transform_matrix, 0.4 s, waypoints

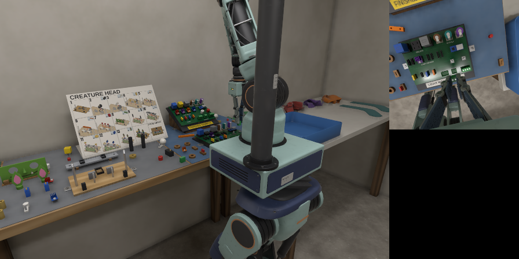R 350 -215 113, -1 -1 -100, 0 -100 1, 14. Base. Camera -444 580 448, 79 -53 -33, -56 -82 -3
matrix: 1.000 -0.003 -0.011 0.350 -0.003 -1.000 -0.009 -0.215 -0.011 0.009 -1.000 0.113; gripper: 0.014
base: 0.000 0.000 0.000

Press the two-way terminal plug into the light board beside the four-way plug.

matrix: 1.000 -0.005 -0.008 0.351 -0.005 -1.000 -0.010 -0.215 -0.008 0.010 -1.000 0.057; gripper: 0.000
